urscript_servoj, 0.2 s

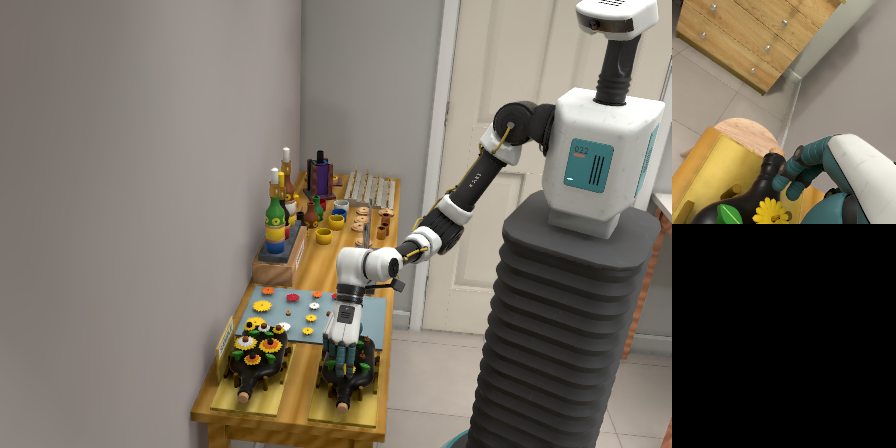R joints 9 24 93 36 -67 -21, 487 -331 81, 0 0 -100, 93 36 0, 42, tips 15 18 124, 24 75 125, 6 75 125, -10 40 61, -22 40 55. Torso joints 426. Base. Camera 1440 233 977, -75 -48 -45, -55 83 4
servoj([0.1575, 0.4133, 1.6285, 0.6369, -1.1647, -0.3678])
rq_move(143)
set_thumb([0.015, 0.018, 0.124])
set_index([0.024, 0.075, 0.125])
set_middle([0.006, 0.075, 0.125])
set_ring([-0.010, 0.040, 0.061])
set_little([-0.022, 0.040, 0.055])
set_torso([0.426])
set_base([0.000, 0.000, 0.0000])

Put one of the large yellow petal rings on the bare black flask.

servoj([0.1501, 0.4490, 1.6736, 0.6533, -1.1897, -0.3238])
rq_move(92)
set_thumb([0.015, 0.008, 0.124])
set_index([0.024, 0.086, 0.125])
set_middle([0.006, 0.085, 0.125])
set_ring([-0.010, 0.039, 0.064])
set_little([-0.021, 0.040, 0.057])
set_base([0.000, 0.000, -0.0001])
